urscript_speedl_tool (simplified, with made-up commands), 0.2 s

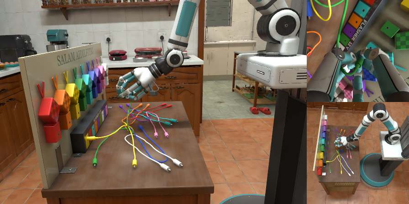R -136 235 917, -84 54 -2, -51 -78 35, 6, tips 0 -9 142, 10 -7 144, 8 13 142, -5 7 144, -7 -3 141. Base. Camera 1184, -1 28 96, 100 4 0

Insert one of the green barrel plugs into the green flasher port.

speedl(in_tool([-0.174, -0.121, 0.132, -0.35, 0.04, 0.71]), a=5)
rq_move(212)
set_thumb([0.000, 0.000, 0.000])
set_index([0.000, 0.000, 0.000])
set_middle([0.000, 0.000, 0.000])
set_ring([0.000, 0.000, 0.000])
set_little([0.000, 0.000, 0.000])
set_base([0.000, 0.000, 0.00])
